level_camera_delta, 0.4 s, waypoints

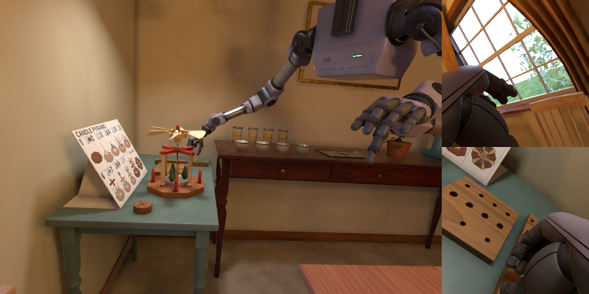R -125 325 1357, 2 100 -5, -100 1 -9, 19, tips 15 30 124, 22 64 125, 5 64 126, -11 41 66, -27 38 60. L 281 64 448, -55 79 -26, 58 58 57, 96, tips 15 12 123, 26 -105 124, 5 -106 125, -16 -106 122, -40 -102 103. Base. Camera 406, 2 20 98, 100 -7 0

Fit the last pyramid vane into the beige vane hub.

R500538532501502501499t500500500i500500500r500500500l500500500 L500500500 B500500500
